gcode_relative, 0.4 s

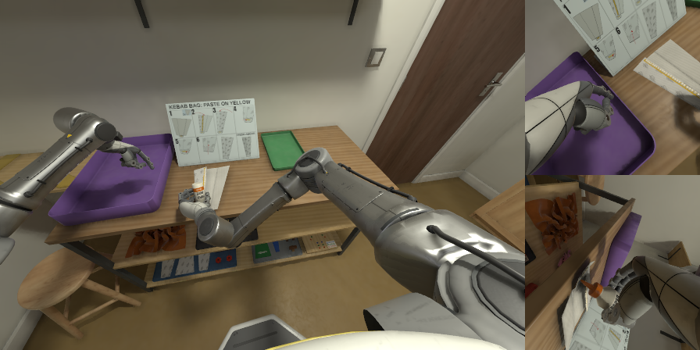R 614 119 65, 93 -20 -29, 21 98 -1, 35, tips 14 22 134, 25 70 135, 6 75 135, -11 77 131. L 713 328 137, -35 -1 -94, -91 22 34, 0, tips 27 -84 102, 31 -119 131, 5 -43 69, -10 -41 64. Base. Head -14 44. Camera 136 -18 602, 69 -17 -70, -24 -97 0

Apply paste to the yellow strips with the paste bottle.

T1 G91 G1 X-4.6 Y-12.7 Z34.7 A0.0 B0.0 C0.0 S19.7
T1 M100 (thumb) 1.0 0.0 0.0
